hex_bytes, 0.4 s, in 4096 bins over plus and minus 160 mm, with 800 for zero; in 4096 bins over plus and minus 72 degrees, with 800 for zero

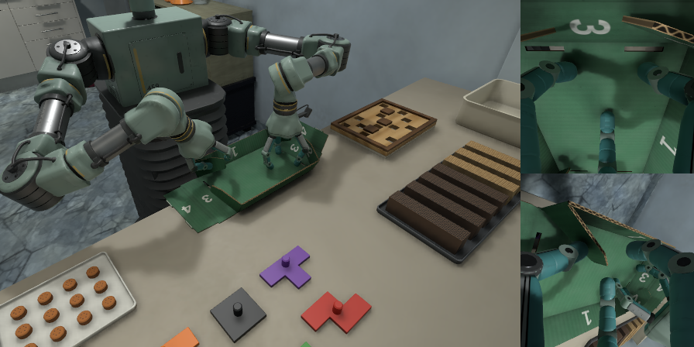R -118 483 697, 34 79 51, 65 -59 49, 44, tips 0 -30 146, 26 15 147, -25 15 146. L 58 527 746, -1 100 0, 94 1 -33, 68, tips 0 42 146, 36 -21 146, -36 -21 146. Base. Camera 1364, 0 61 79, 100 1 0

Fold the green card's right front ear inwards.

7F07FE807800800800B1A80080C80E80080080080080080080080080080080080083A800800800800800800800800800800800800
